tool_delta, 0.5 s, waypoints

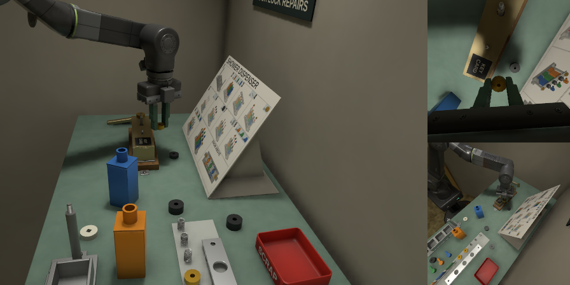R -122 378 845, 0 100 -1, 73 1 68, 25. Camera 498, 3 45 89, 100 -8 0

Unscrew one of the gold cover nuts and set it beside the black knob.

R452513568500501622475
